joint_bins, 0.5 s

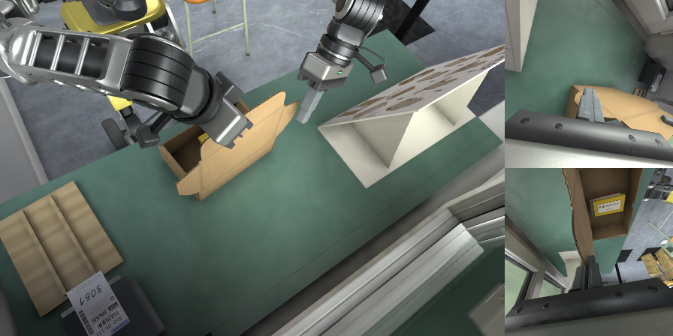R joints 110 13 -88 42 -55 90 -60, 572 -35 226, 2 53 -85, -99 -8 -7, 2. L joints 104 33 -90 69 114 -74 43, 586 121 149, 22 -47 -86, 7 -87 49, 0. Torso joints 219. Base. Camera 788 -218 663, -29 32 -90, 58 81 11

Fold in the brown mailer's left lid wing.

134 166 117 209 110 71 143 0 129 137 128 146 125 132 138 0 128 128 128 128
